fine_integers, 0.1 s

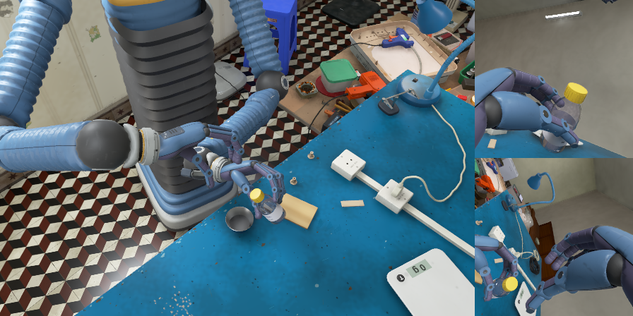R 799 -150 282, 38 48 -79, -21 88 43, 55, tips 15 6 144, 23 77 142, 6 77 142, -10 77 137. L 844 -62 140, 99 0 -11, -7 -78 -62, 41, tips 15 -16 145, 24 -73 143, 6 -71 142, -11 -67 137. Camera 1230 -343 916, -54 29 -79, 47 88 0
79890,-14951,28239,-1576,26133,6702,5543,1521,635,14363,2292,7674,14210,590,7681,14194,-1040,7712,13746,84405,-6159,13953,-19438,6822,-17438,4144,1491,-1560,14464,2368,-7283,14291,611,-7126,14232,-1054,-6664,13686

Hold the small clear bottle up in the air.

80314,-13257,26958,-761,27123,7105,5528,1523,571,14342,2290,7707,14219,637,7676,14204,-1043,7695,13742,84412,-6148,13959,-19439,6829,-17441,2625,1620,-3986,14523,2105,-5470,13750,584,-6226,13923,-1035,-6494,13623
